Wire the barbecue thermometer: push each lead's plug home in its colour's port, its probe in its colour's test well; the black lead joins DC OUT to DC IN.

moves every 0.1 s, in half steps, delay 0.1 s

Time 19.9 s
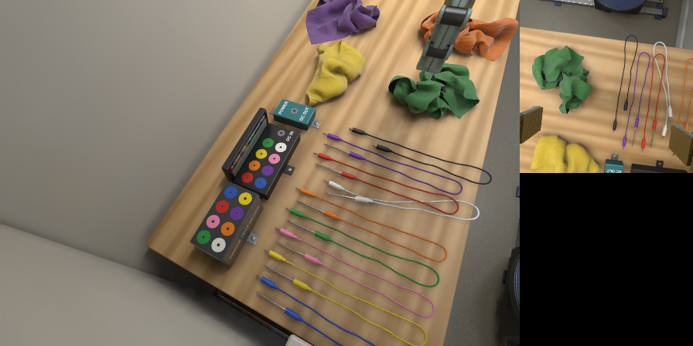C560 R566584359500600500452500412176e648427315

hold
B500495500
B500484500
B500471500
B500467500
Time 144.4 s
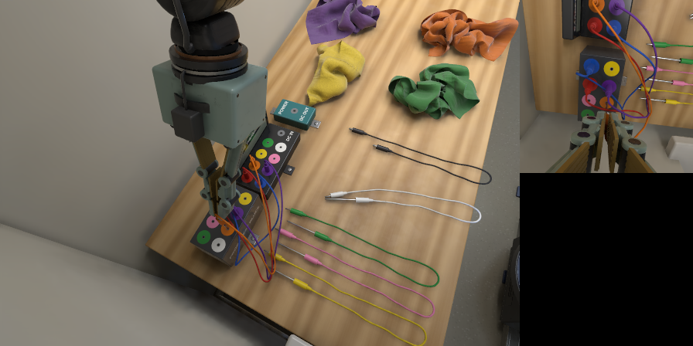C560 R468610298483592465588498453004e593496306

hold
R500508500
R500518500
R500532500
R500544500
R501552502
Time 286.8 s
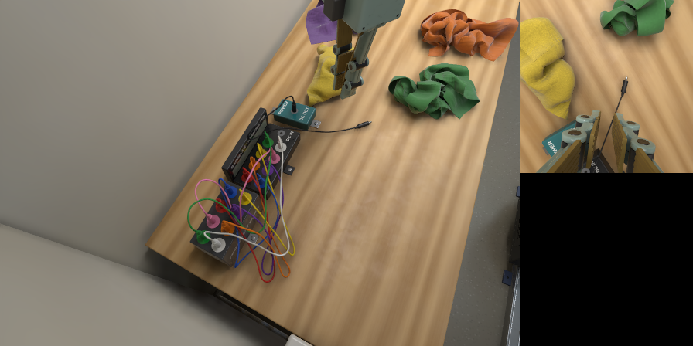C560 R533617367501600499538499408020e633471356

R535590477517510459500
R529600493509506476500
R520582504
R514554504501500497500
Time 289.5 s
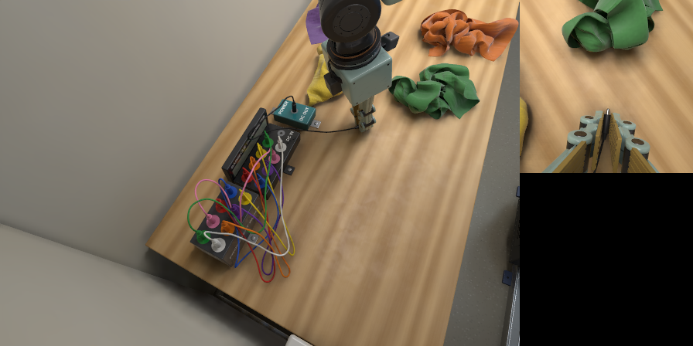C560 R545646365524597508532500405010e621496348

R497480505500474500500
R496486508500450500500
R494492508502434499500
R492496509503428501500
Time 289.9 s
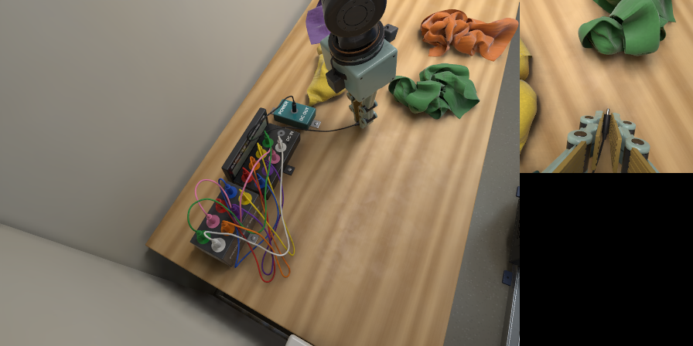C560 R545643366523597512549499413010e622492347

R490496509503426501500
R490498507501426502500
R489502505500428500500
R489504504500428500500
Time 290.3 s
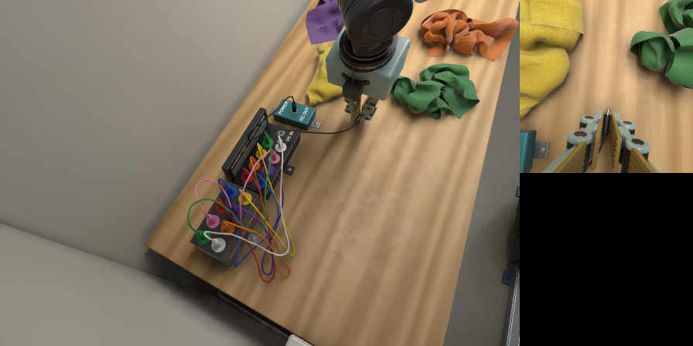C560 R543642367513597522587500451010e624486343

R490504501501432502500
R490508501501438502500
R494514500501460502500
R498518501500486500500
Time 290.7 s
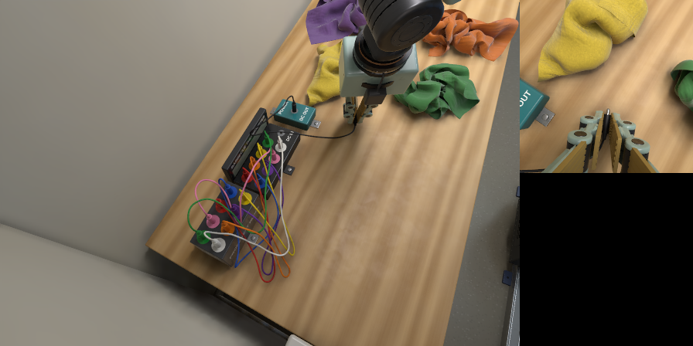C560 R541643368500597526600500499010e627481342

R500514500
hold
hold
hold
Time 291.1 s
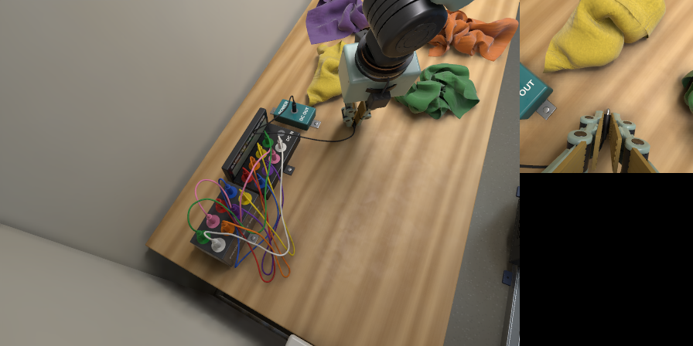C560 R540646368499597526600500506010e626482342

R500500500500500500510
R500500500500498500509
R500500500504498501500
R502500499511500501500
R501498496525502500500
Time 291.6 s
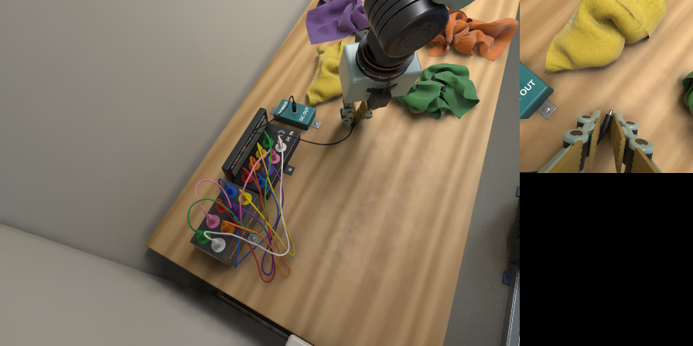C560 R540646368498596527600500507019e626482341

R502496493540502502500
R499496490553500502500
R500498492562500504500
R499502490568500504500
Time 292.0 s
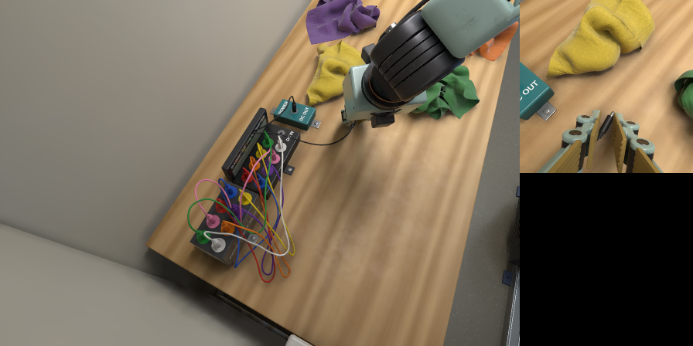C560 R541645367497587549600500506020e624485329

R498502488573500505500
R496500489563500506500
R498502492543498503500
R501498497523498501500
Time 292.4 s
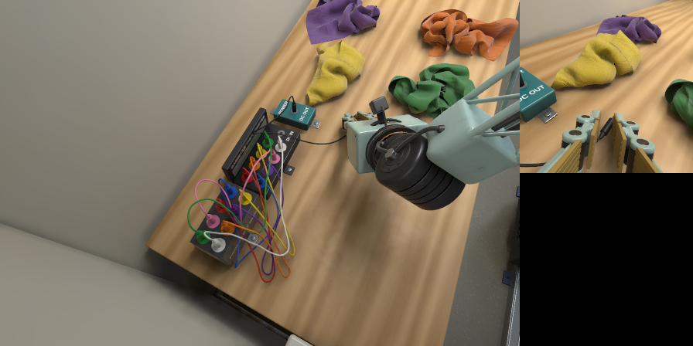C560 R540645365496559581600500506020e619505309

hold
hold
hold
R500492500
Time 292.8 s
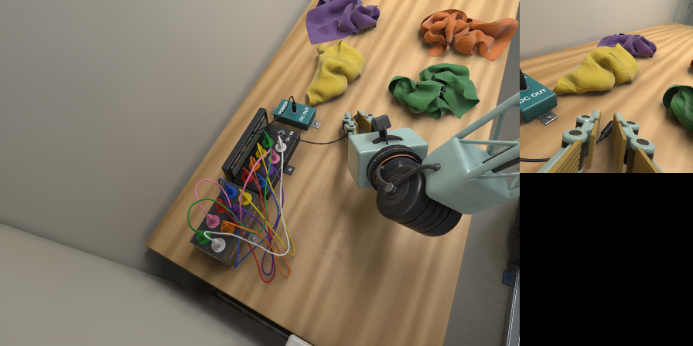C560 R541645365495550586600500506020e618510305

R500482500501504502500
R497472497501518502500
R494472494500534500500
R491484490499544498500
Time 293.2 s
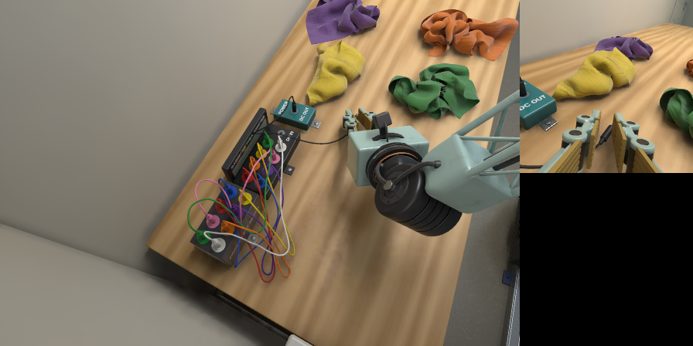C560 R541642364498550587600501501020e618510305

R493496490500546500500
R493504492502540499500
R496504493504536499500
R498506494504524499500
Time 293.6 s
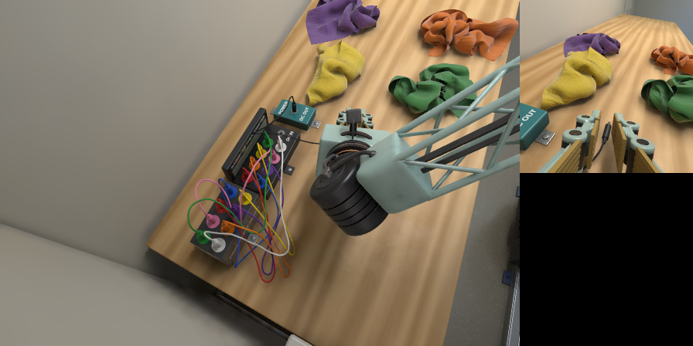C560 R539639362525551582596500471020e613528308

R502508499504512501500
R503502501504504501500
hold
hold
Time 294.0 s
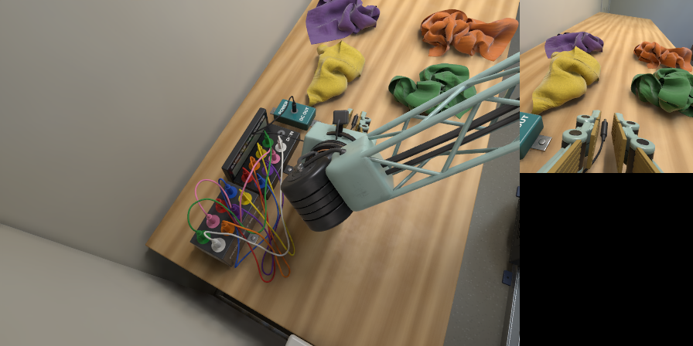C560 R538640361535550579591501459020e611541310

R500500500500500500500
hold
hold
R504506507
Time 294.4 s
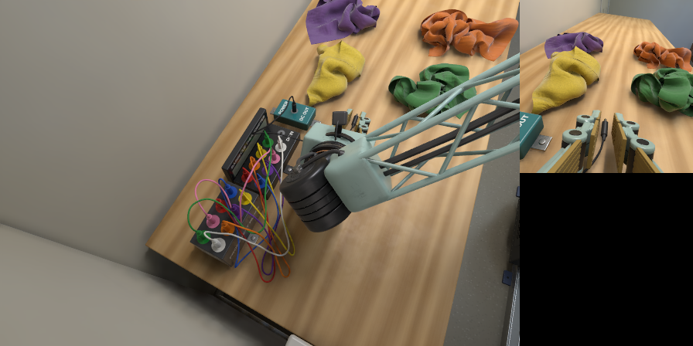C560 R538640361535550579591500459020e611541310

R506512513
R505518517
R505520515
R505520509
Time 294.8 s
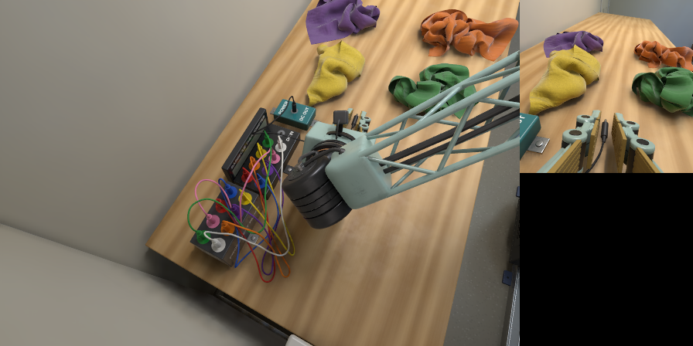C560 R539642364535550579591500459020e611541311

R503518503
R500512500
hold
hold
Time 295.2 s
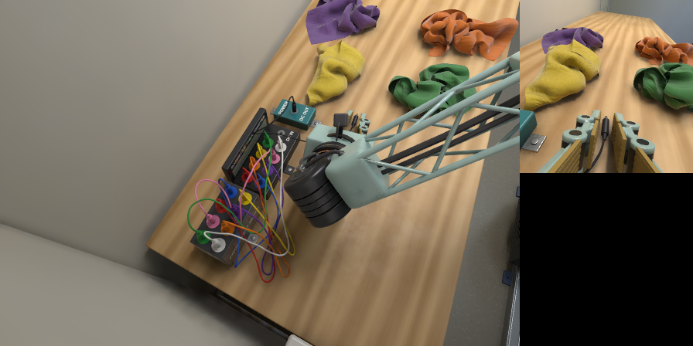C560 R540646365536550579591500459020e611544312

R500500500500500500481
hold
hold
hold
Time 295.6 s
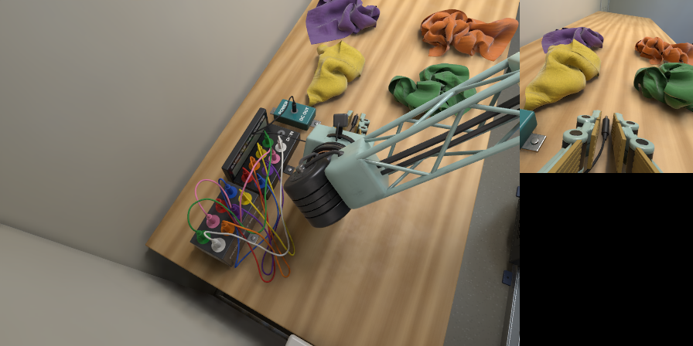C560 R540646365536550579591500459013e611544312

hold
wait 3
R500488500
R500472500
R500438500498500501500
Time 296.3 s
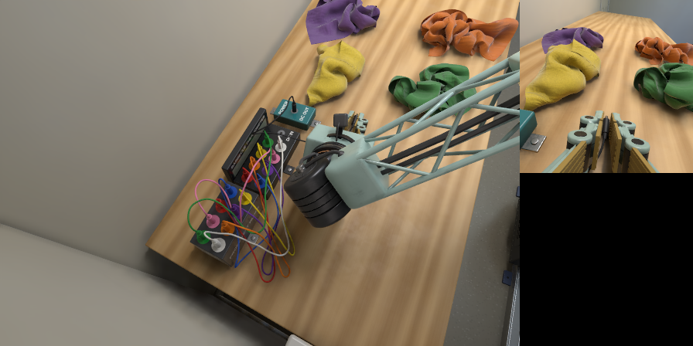C560 R540645365536550579591500459010e611543312

R500410500
R500394500490504507500
R499398504481508514500
R495402506472512519500
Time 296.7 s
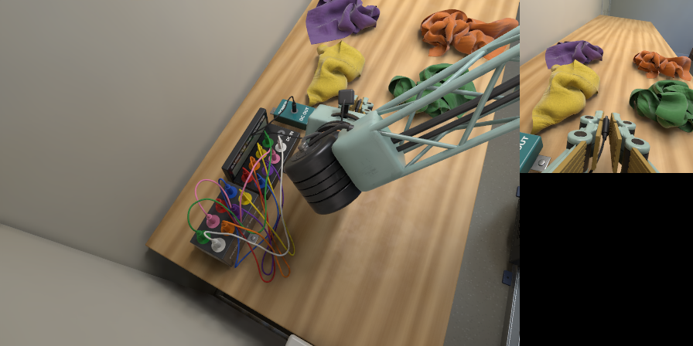C560 R540629365534552578591502459010e613526312

R487408504466514525500
R476412505461516531500
R451418503453518538500
R424424497447520544500
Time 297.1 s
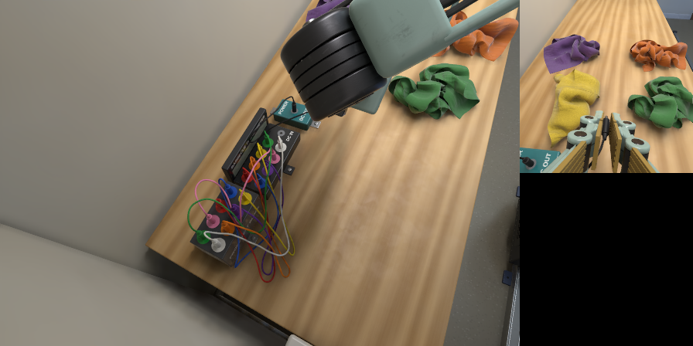C560 R537609366529572563587508451010e619498322

R406444494443522547500
R400464494442520550500
R398482494443520551500
R400492494443520553500
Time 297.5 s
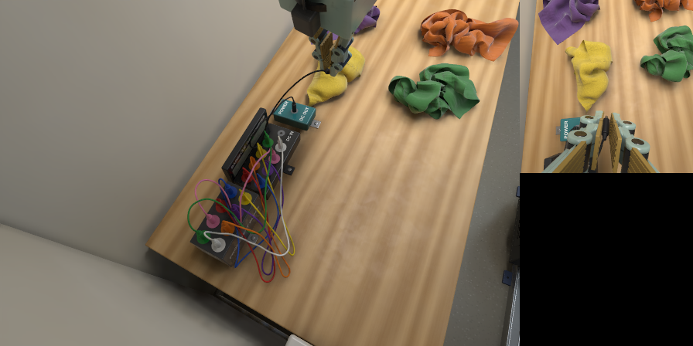C560 R520597365510595528575512434010e625484338

R406502494445518553500
R417504497447518550500
R442508501452516547500
R466520504458514540500
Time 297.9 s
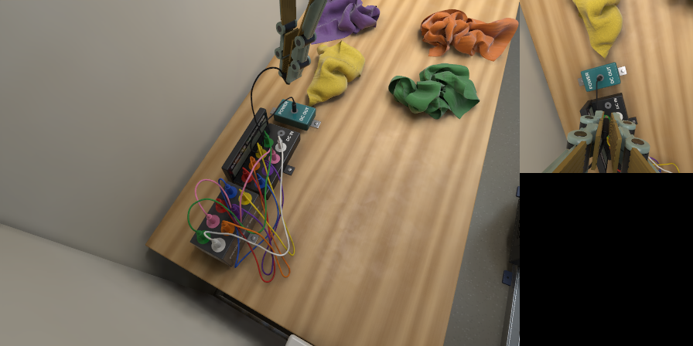C560 R501596363479598493561507421010e629478353

R487542506470510530500
R498572507481508519500
R499598503490504509500
R500604500
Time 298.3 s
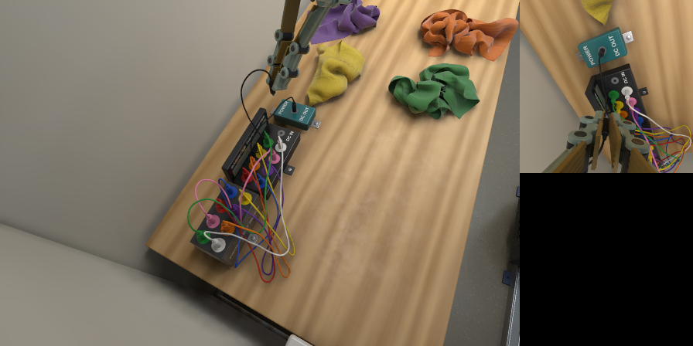C560 R496605364458587475553501415010e633475363

R500580500
R504550499
R507530496
R509538489
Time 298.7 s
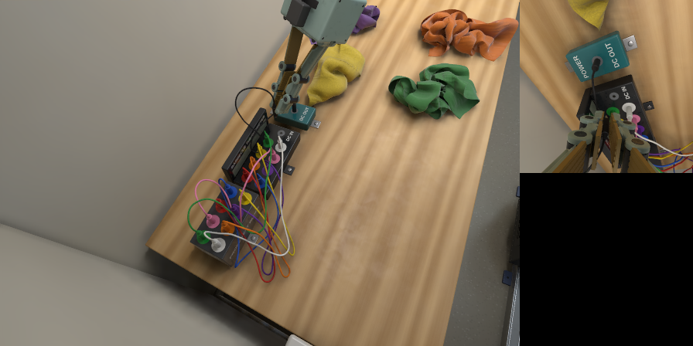C560 R496621364457586473553500415010e629483365

R509548489
R506550492
R503536497
hold
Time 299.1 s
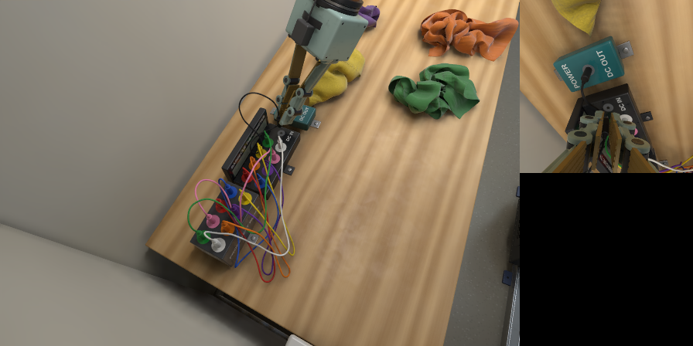C560 R498631362457586474553501415010e627487364

hold
hold
R500508500
R500512500
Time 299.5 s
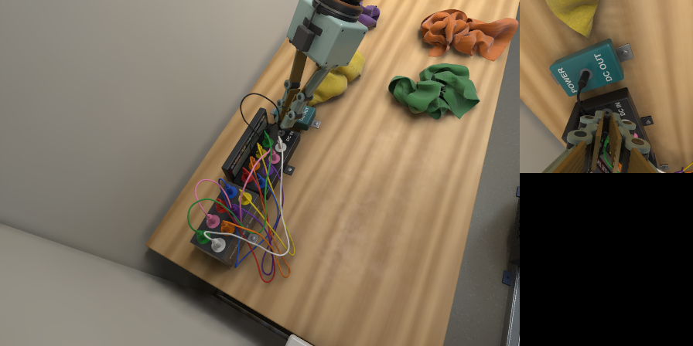C560 R498632362457586474553501415010e626488364

R498516501
R500516500
R500518500
R502524499
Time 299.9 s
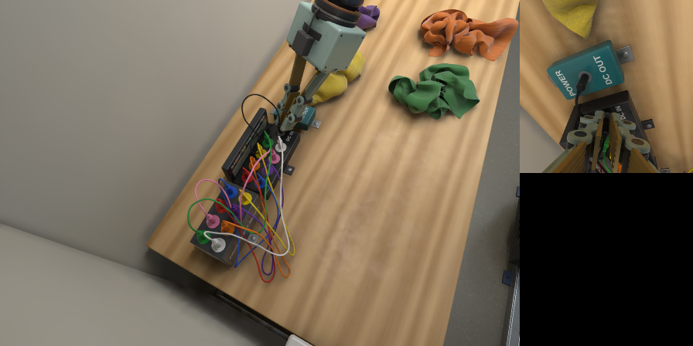C560 R498635362457586474553501415010e626490365

R500526500
R500524500
R500524500
R500526500
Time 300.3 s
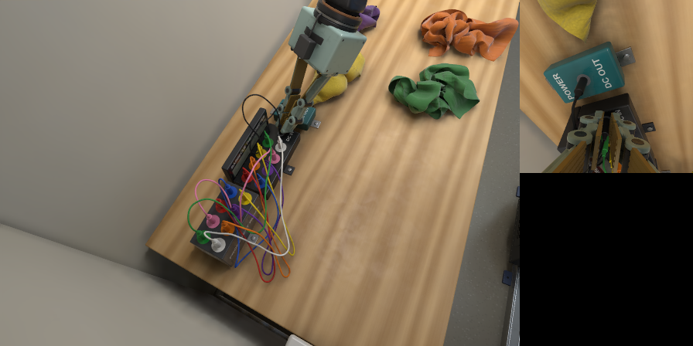C560 R498637362455585473553501415010e625491365

hold
R499524498
hold
hold
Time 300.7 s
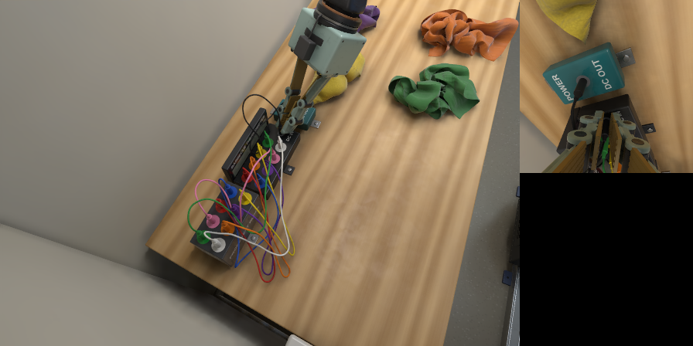C560 R498637362456585473553501415010e625491365

R500512500
R500504500503500497510
R500502500503500497506
R500502500501500497500
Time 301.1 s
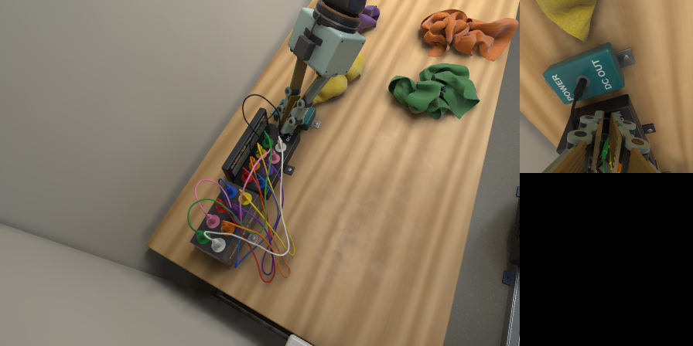C560 R498637362456586473553501415010e625491365

hold
hold
hold
hold
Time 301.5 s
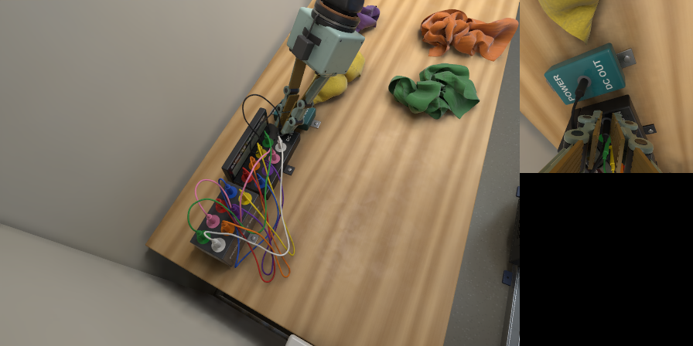C560 R498637362457586474553501415016e625491365

hold
R504492501
R509478503
R515452508
R521434512500500500534
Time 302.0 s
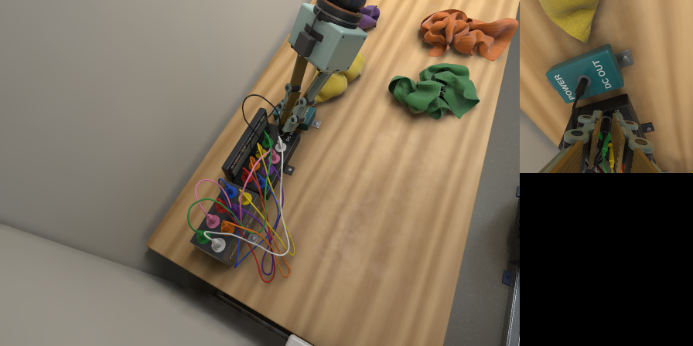C560 R499634362457586474553501415017e626489365

R523428514
R523428514
R523430514
R523428514
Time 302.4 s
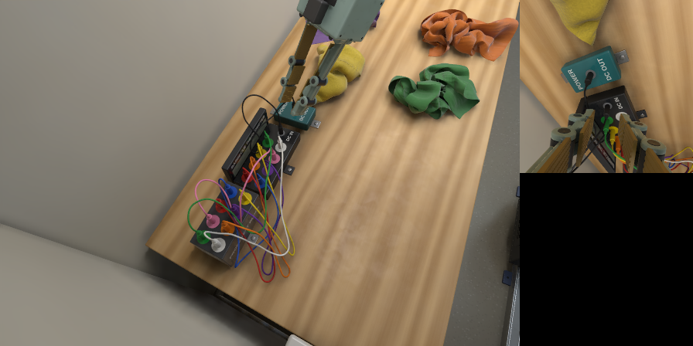C560 R504619365456586474553501415047e632477366

R523428514
R523432514
R518448511
R511466507
